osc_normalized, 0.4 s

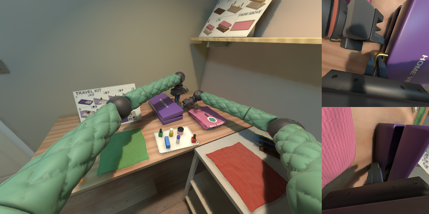R 876 -275 17, -1 78 -63, -45 56 70, 0. L 921 -272 81, 0 1 -100, -30 95 1, 9. Base. Camera 152 -19 542, 83 -12 -54, -15 -99 0

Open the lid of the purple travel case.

[0.014, -0.087, 0.078, 0.000, 0.000, 0.000, 1.00, -0.024, 0.102, 0.306, 0.000, 0.000, 0.000, 1.00, 0.000, 0.000, 0.000]
